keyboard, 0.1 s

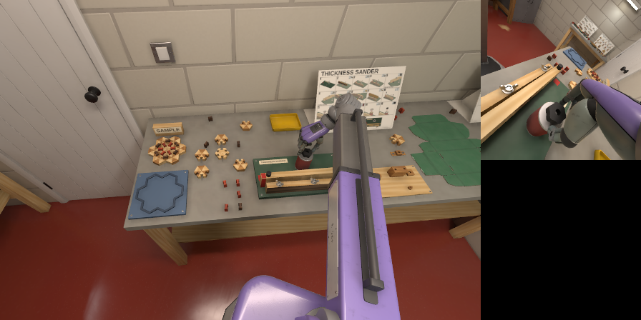R 273 704 581, 0 100 0, -97 0 -24, 25, tips 15 18 122, 15 80 123, 6 36 86, -9 32 79, -18 32 70. Base. Camera 828, 0 80 60, 100 0 0

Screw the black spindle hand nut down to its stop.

> x10 thumb 0 3 0 index 0 -3 0
